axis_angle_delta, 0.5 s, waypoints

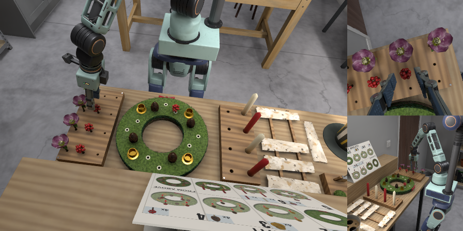R 409 -306 86, 0 -21 -98, -100 -1 0, 46. Base. Camera 853 7 716, -56 0 -83, -11 99 7

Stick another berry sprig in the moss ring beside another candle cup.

position: 0.2 0.0 -3.3; rotation: -0.92 -0.39 -0.10 0.2
